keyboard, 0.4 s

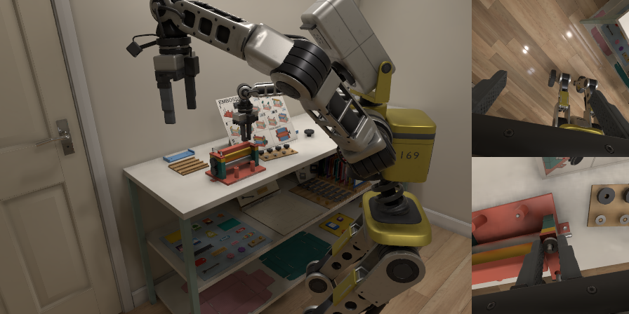R 24 493 1422, 0 100 0, 77 0 64, 20. L -127 180 722, 0 100 0, 25 0 97, 110. Base. Camera 622, -2 38 93, 100 5 0

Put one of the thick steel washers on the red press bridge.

R> f3 s1 x10
